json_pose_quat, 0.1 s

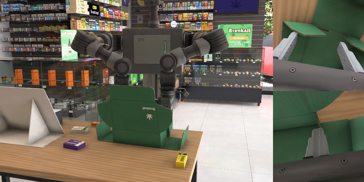R 541 -112 90, 49 -4 -87, -9 -100 0, 0. L 478 127 92, 0 0 -100, 100 -7 0, 82. Base. Camera 1850 252 494, -96 -19 -18, -20 98 -1
{"right": {"position": [0.541, -0.112, 0.090], "rotation": [0.010, 0.967, -0.043, 0.252], "gripper": 0.000}, "left": {"position": [0.478, 0.127, 0.092], "rotation": [0.001, -0.731, -0.682, 0.000], "gripper": 0.082}, "base": [0.000, 0.000, 0.000]}

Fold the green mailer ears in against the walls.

{"right": {"position": [0.545, -0.113, 0.078], "rotation": [0.009, 0.968, -0.044, 0.248]}, "left": {"position": [0.501, 0.124, 0.089], "rotation": [0.001, -0.722, -0.692, 0.000]}}
